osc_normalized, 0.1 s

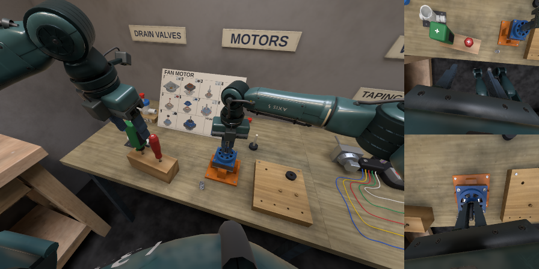R 492 -9 124, 1 1 -100, 4 -100 -1, 12. L 363 229 282, 20 -5 -98, -27 -96 0, 65. Base. Head 10 41. Camera 110 14 516, 74 13 -66, 17 -99 0

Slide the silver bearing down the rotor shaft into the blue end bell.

[0.004, -0.003, 0.077, 0.004, 0.002, -0.001, 0.05, 0.000, 0.000, 0.000, 0.000, 0.000, 0.000, -0.18, 0.000, 0.000, 0.000, 0.000, 0.000]
